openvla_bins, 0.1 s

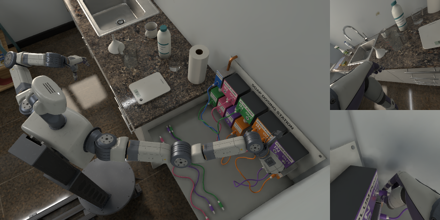R 538 252 1150, 57 21 80, 38 80 -47, 1, tips 11 36 124, 15 59 127, 6 45 63, -10 43 56, -22 41 51. L -483 -223 1423, 4 50 87, -46 78 -42, 96, tips 15 12 123, 21 -106 124, 4 -106 125, -13 -107 122, -28 -104 102. Base. Camera 1375, -4 -50 -87

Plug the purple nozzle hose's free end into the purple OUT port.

128 128 128 128 128 128 0 128 128 128 128 128 128 128 128 128 128 128 128 128 128 128 128 128 128 128 128 128 255 128 128 128 128 128 128 128 128 128 128 128 128 128 128 128 128 128 128
